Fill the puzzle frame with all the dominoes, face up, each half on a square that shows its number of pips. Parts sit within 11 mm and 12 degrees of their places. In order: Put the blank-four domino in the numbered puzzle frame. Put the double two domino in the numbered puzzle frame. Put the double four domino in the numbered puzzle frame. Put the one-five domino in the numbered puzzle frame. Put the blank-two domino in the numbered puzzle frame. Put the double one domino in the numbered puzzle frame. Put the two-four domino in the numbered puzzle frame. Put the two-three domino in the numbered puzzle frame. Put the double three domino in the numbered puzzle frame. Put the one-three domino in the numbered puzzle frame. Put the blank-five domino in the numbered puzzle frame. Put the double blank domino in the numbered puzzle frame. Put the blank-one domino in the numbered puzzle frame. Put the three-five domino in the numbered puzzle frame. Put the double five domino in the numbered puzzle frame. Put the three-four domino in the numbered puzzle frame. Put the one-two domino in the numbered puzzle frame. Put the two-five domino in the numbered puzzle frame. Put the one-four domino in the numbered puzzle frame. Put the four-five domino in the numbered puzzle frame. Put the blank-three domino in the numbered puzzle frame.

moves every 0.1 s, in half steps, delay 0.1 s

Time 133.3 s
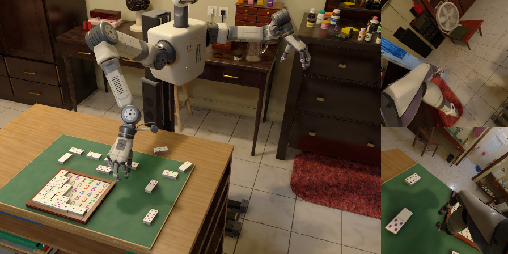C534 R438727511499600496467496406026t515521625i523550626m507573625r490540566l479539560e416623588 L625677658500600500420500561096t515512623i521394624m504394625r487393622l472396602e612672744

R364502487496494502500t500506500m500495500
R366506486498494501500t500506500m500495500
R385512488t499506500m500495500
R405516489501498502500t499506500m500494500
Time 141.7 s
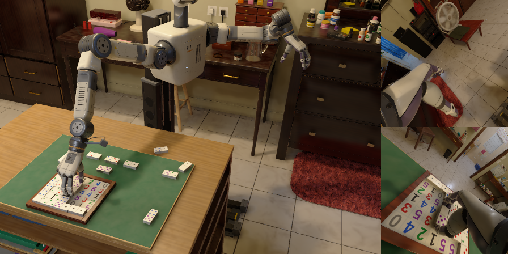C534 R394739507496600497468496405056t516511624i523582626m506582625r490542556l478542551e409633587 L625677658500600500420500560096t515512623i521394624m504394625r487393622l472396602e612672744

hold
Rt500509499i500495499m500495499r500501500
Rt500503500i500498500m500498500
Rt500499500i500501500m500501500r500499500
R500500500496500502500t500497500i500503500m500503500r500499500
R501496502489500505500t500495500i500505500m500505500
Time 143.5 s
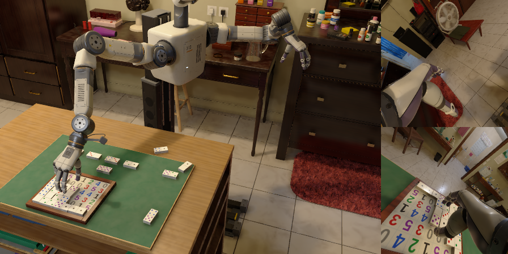C534 R391732505492599488456486411068t515505624i524588625m506589625r491540565l478540559e402632594 L625677658500600500420500560096t515512623i521394624m504394625r487393622l472396602e612672744

R457494604507590492500
R456498604505592491500
R456500604504592494500
R454502605504592494500
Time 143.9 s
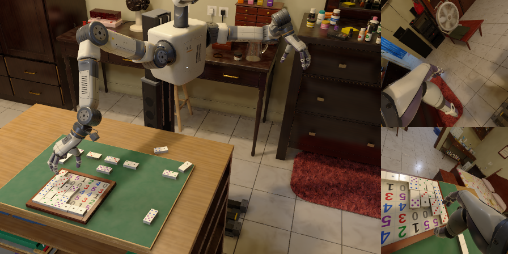C534 R382730526493600497412492453068t515505624i524588625m506589625r491540565l479539560e405625597 L625677658500600500420500560096t515512623i521394624m504394625r487393622l472396602e612672744

R456506606502592495500
R461518597501584497500
R465538582501572497500
R475546557502552499500
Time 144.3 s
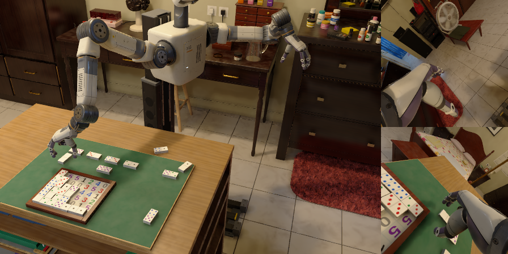C534 R374732547496600500401496515068t515505624i524588625m506589625r491540565l479539560e405623598 L625677658500600500420500560096t515512623i521394624m504394625r487393622l472396602e612672744

R485536537502532499500e489524492
R492518520500516500500
R497506508500506500500
hold
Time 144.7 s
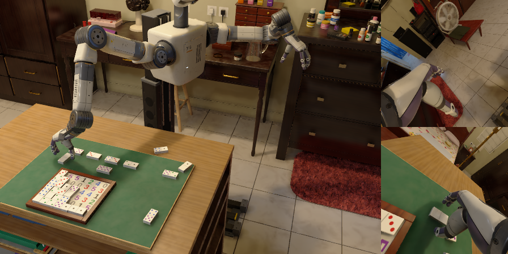C534 R370739556497600501408497540068t515505624i524588625m506589625r491540565l479539560e403627597 L625677658500600500420500561096t515512623i521394624m504394625r487393622l472396602e612672744

hold
hold
R499512498t500506500i500495500m500495500
R500522500
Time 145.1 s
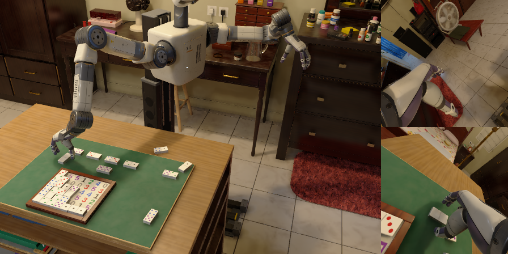C534 R370739556497600502409497541068t515505624i524588625m506589625r491540565l479539560e403627596 L625677658500600500420500560096t515512623i521394624m504394625r487393622l472396602e612672744

R500522500t500506500i500495500m500495500
R500514500t500505500i500495500m500495500
Rt500504500i500495500m500495500
Rt500504500i500495500m500495500
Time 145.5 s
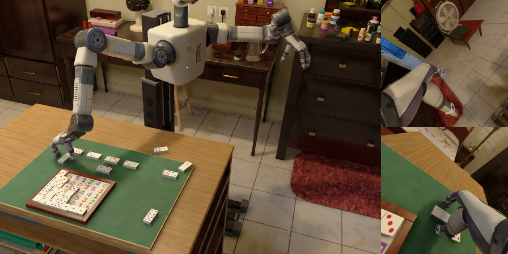C534 R370743556497600502409497541055t515512624i524582625m506582625r491540565l479539560e403630595 L625677658500600500420500560096t515512623i521394624m504394625r487393622l472396602e612672744

Rt500504500i500495500m500495500
Ri500495500m500495500
Rt499504500i500495500m500495500
Rt499504500i500495500m500495500
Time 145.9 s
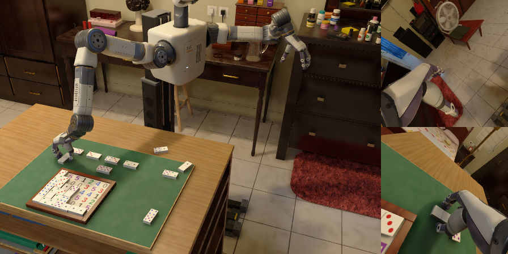C534 R370743556497600502409497541044t516517624i524575625m506576625r491540565l479539560e403630595 L625677658500600500420500560096t515512623i521394624m504394625r487393622l472396602e612672744

Rt500504500i500495500m500495500
Rt500504500i500495500m500495500
Rt500504500i500495500m500495500
Rt500504500i500495500m500495500
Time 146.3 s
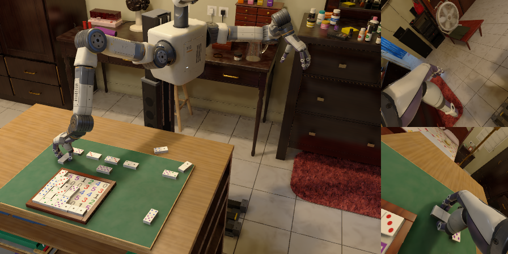C534 R370743556497600502409497541033t515522624i524569626m506569625r491540565l479539560e403630595 L625677658500600500420500560096t515512623i521394624m504394625r487393622l472396602e612672744

Rt500504500i500494500m500495500
R502496499t500499500i500499500m500494500
R502480499t500503499i500498499m500498499
R500464500t501509498i499497499m500498498r499500498l500500498
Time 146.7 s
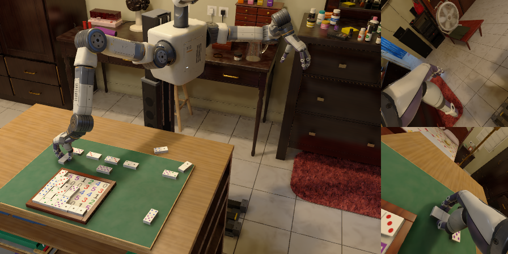C534 R370742556497600502409497541027t515523625i524565626m506564626r491540565l479539560e403630595 L625677658500600500420500560096t515512623i521394624m504394625r487393622l472396602e612672744

R498468501t501514497i499495498m500497498r500500497l501500497
Rr500500497
Ri499494498m500495498r500500497l501501497
Rr500500497
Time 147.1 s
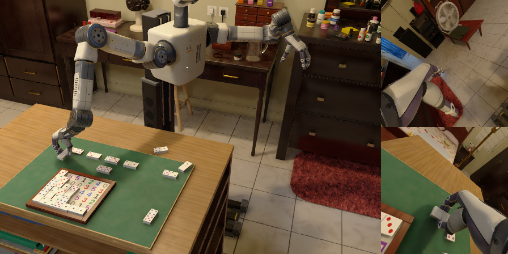C534 R370737556497600501409497541025t515525624i524565625m507565625r490540563l479539557e404626597 L625677658500600500420500560096t515512623i521394624m504394625r487393622l472396602e612672744

Rr500500497l500500498
Rr500500497l500500498
R504490496500494500500
R509474487500484500500r500501498l500501498
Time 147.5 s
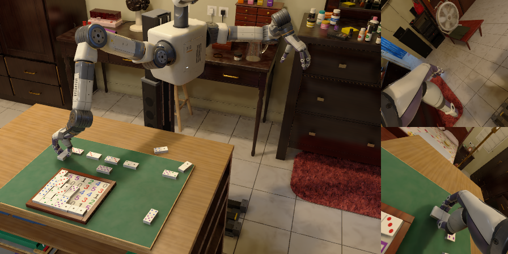C534 R370737556497600502409497541025t515525624i523565625m507565625r490540559l479540554e404626597 L625677658500600500420500560096t515512623i521394624m504394625r487393622l472396602e612672744

R518468469499462498500
R529476450498436496500
R540486436497418495500r499501499l500501498e496484520
R543492430497410495500
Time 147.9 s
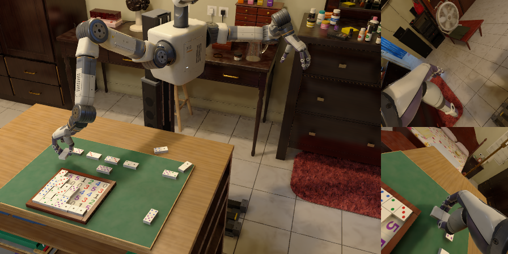C534 R373732550498600500401498516025t515525624i523565625m507565625r491541557l479541552e405622600 L625677658500600500420500560096t515512623i521394624m504394625r487393622l472396602e612672744

R544498427497408495500
R544500427500408496500r500502499
R544502427500410496500
R543506425498408496500
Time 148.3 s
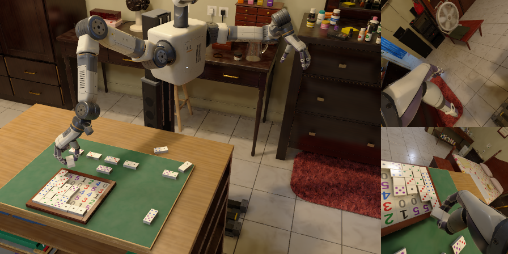C534 R383732535502600500412501453025t515525624i523565625m507565625r490542556l478542551e404621602 L625677658500600500420500561096t515512623i521394624m504394625r487393622l472396602e612672744

R539508434498416496500
R531508445499430498500
R523510460497450499500
R515512472497468499500
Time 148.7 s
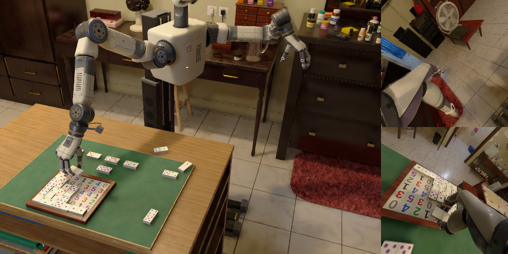C534 R391733522503600502452503412025t515525624i523565625m507565625r490543556l478542551e405623598 L625677658500600500420500560096t515512623i521394624m504394625r487393622l472396602e612672744

R506512486497484499500
R501510493
R500514500
R496520502
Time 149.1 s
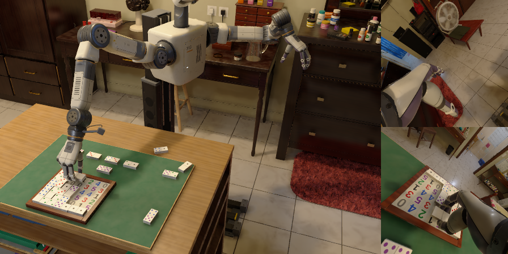C534 R393735518503600501467502406025t515525624i523565625m507565625r490543556l478542551e406626595 L626678658500600500420500561096t515512623i521394624m504394625r487393622l472396602e612672744

R496520502
R497514499
hold
hold
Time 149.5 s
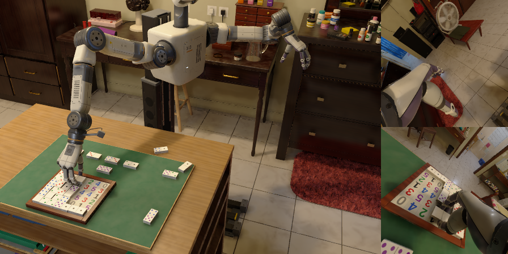C534 R392739519503600501466502406025t515525624i523565625m507565625r490543556l478542551e402630596 L625677658500600500420500560096t515512623i521394624m504394625r487393622l472396602e612672744

hold
hold
R500500500502500499500t500506499i500497499m499498499
Rt500501500i500500501m500501500
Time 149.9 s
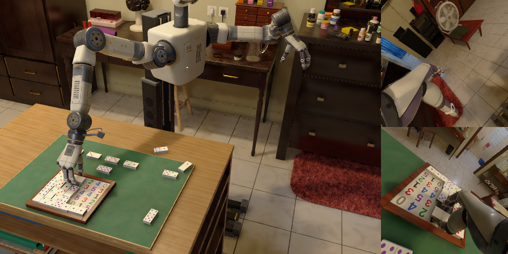C534 R392739519503600501466502406025t515525624i523564625m507564625r490543556l478542551e402630596 L625677658500600500420500560096t515512623i521394624m504394625r487393622l472396602e612672744

R499500503498500501500t500498500i500502500m500502500
R501498502493500504500t500496500i500504500m501504500
R500496504485500505500t500492500i500510500m500510500r500499502l500499501
R500494504478500509500t500494500r500497503l501497503
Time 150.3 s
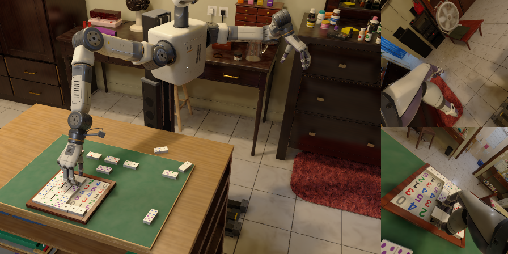C534 R392739519502600498466499406032t515521624i524568625m507568625r490543556l478542551e399631599 L626678658500600500420500561096t515512623i521394624m504394625r487393622l472396602e612672744

R502494504473500509500t500498500r500499505l501498505
R504494503475500508500r500499503
R504496498478500509500r500500502l500500502
R498498483485500505500r500500502l500500503
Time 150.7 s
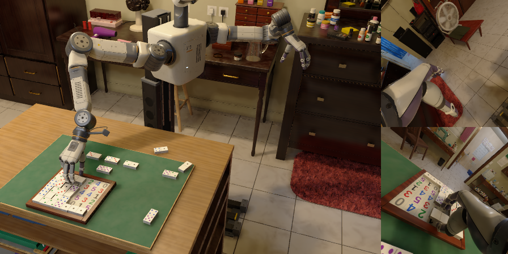C534 R392737519496598480467480408043t515518624i524576626m507576625r490541561l479539555e386643612 L625677658500600500420500561096t515512623i521394624m504394625r487393622l472396602e612672744

R492500470r500500502
R490500471r500500502l500500503
R494498478r500500502
R496488493r500500502
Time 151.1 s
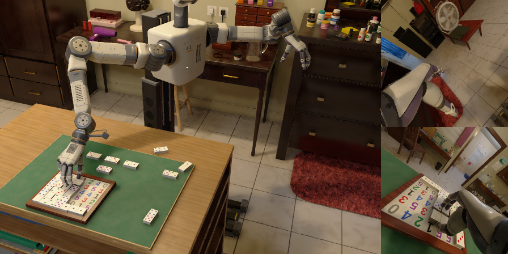C534 R391737514495597476467476409043t515518624i524576626m507576625r490541563l478539559e384647612 L625677658500600500420500560096t515512623i521394624m504394625r487393622l472396602e612672744

R503478501500498500500r500500502
R517472507502494499500
R537472513504486500500r500499501
R578480522508474498500
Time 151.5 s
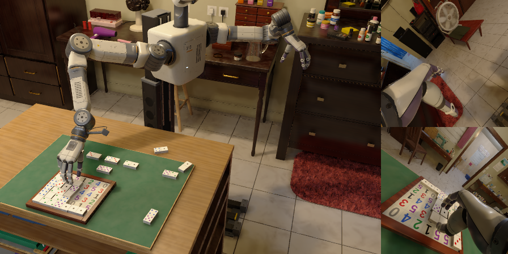C534 R393733514495597477470476408043t515518624i524576626m507576625r490541565l478539559e385644612 L625677658500600500420500560096t515512623i521394624m504394625r487393622l472396602e612672744

R608488529513464498500
R624492535513458498500
R629494535513456500500
R627496536512456501500
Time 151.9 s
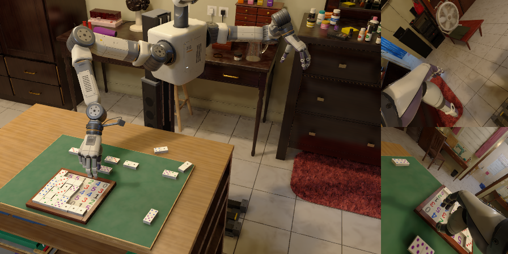C534 R415730521501599484494484401043t515518624i524576626m507576625r490540566l478539559e389636612 L625677658500600500420500560096t515512623i521394624m504394625r487393622l472396602e612672744

R627498536512456501500
R629498536509456500500
R627500536507458501500
R629500536507456501500
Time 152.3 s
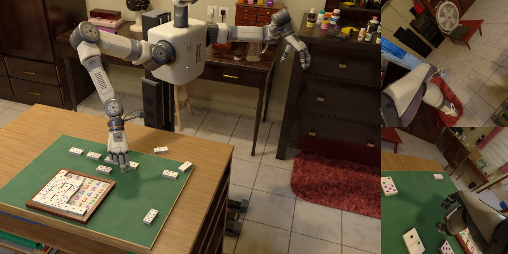C534 R442730528503600492525491404043t515518624i524576626m507576625r490540566l478539559e395630606 L625677658500600500420500560096t515512623i521394624m504394625r487393622l472396602e612672744

R627502536505456502500
R627502536504458503500
R629504536504458503500
R627504536503458501500
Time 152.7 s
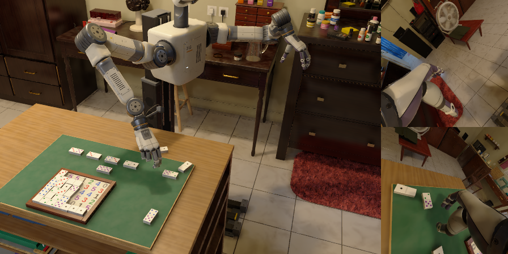C534 R468730536503600496553495416043t515518624i524576626m507576625r490540566l478539559e403628596 L625677658500600500420500560096t515512623i521394624m504394625r487393622l472396602e612672744

R624512535503458501500
R604528529500464500500
R580542523500472500500
R552538515499482498500
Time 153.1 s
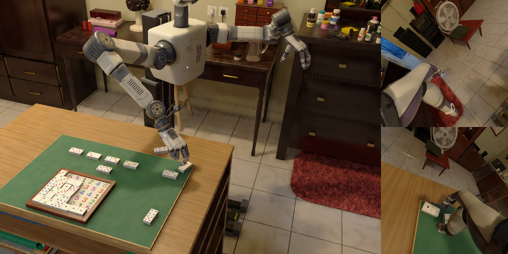C534 R492734543502600498575497434043t515518624i524576626m507576625r490540566l478539559e413632584 L626678658500600500420500560096t515512623i521394624m504394625r487393622l472396602e612672744

R529524508499490498500
R513508503
hold
hold
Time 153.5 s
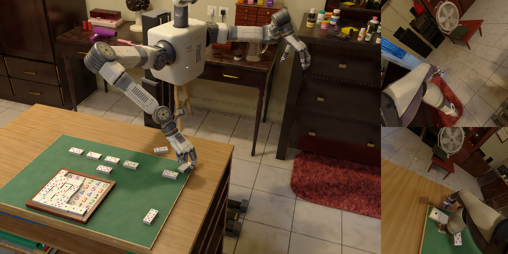C534 R497739544502600498579497439043t515518624i524576626m507576625r490540566l478539559e414641579 L625677658500600500420500561096t515512623i521394624m504394625r487393622l472396602e612672744

hold
R499514498t500505500i500494500m500495500
R499524498
R500522500t500505500i500494500m500495500
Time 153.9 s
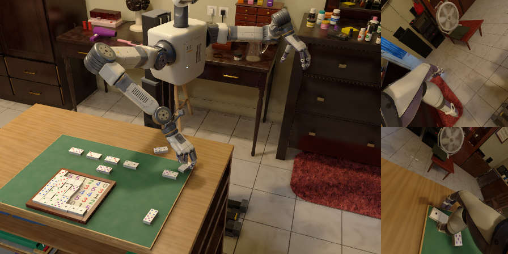C534 R497740544503600498579497439038t515520624i524572626m507573625r490540566l478539559e414642579 L625677658500600500420500560096t515512623i521394624m504394625r487393622l472396602e612672744

R500512500t500504500i500494500m500495500
Rt500504500i500494500m500495500
Rt500504500i500494500m500495500
R499500498t500499500i500499499m500495500
